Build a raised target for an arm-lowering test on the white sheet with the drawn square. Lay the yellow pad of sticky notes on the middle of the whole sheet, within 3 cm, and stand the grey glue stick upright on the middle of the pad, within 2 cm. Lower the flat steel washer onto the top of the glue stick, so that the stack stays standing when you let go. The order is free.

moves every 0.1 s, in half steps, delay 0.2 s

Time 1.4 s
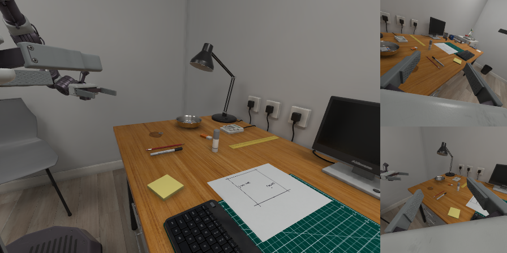C520 R453508327534507594592475468104e420441251 L410538442593508463463494407104e303484484

R498498500 L498498500
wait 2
Re506500502 Le498504504
R496496500e510500502 Le496506506
Re512500502 Le496506508
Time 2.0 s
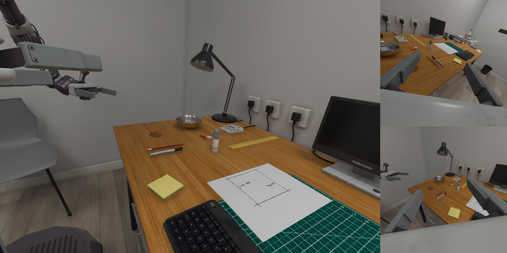C520 R453508327534507594592475468104e420441251 L410538442593508463463494407104e303485485

Re512500504 Le494506510
Re514502503 Le494510510
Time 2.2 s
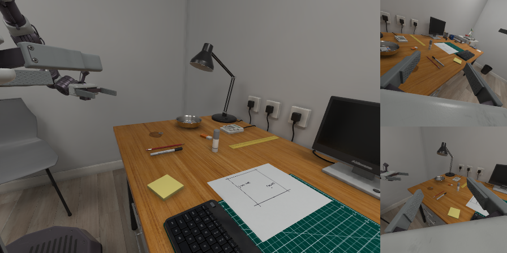C520 R453507327534507594592475468104e421441251 L410538442593508463464495407104e303485485

Re516502505 Le494512512
Re518502507 L496496500e494512512
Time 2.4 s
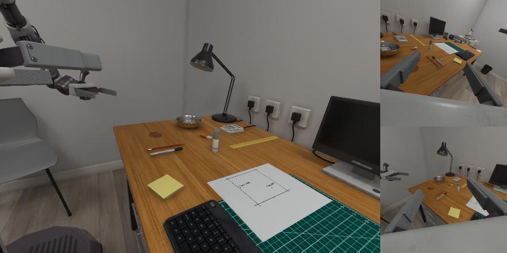C520 R453507327534507594592475468104e423441251 L410538442593508463463494407104e302487486

Re520502509 Le493512514
Re522504511 Le493514514
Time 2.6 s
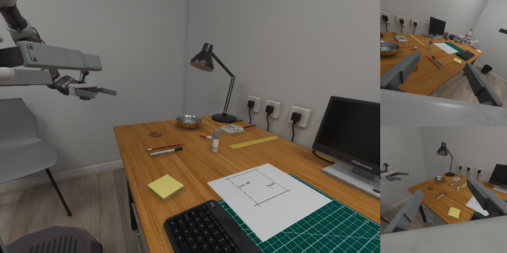C520 R453507327534507594592475468104e425441252 L410538442593508463463495407104e302488488

Re525504513 Le495516514
Re525504515 Le495516514
